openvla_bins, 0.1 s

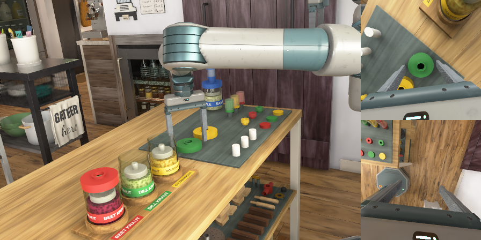R 586 -363 1592, 10 94 34, 53 -34 78, 128. L 28 69 1268, 9 94 33, -96 17 -20, 104. Base. Camera 532, -10 -94 -34

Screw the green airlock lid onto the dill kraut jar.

128 128 128 128 128 128 255 128 130 129 128 128 128 206 128 128 128
